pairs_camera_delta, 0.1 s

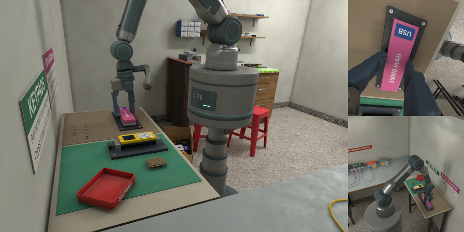R -181 -17 962, 7 93 37, 92 -20 33, 45. Base. Camera 351, 3 -94 -34

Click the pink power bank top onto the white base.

position x=+1 y=+2 z=+0 rotation rx=+0.3 ry=+0.0 rz=+0.0 grip=-10 | base forward=+0 left=+0 turn_left=+0.0
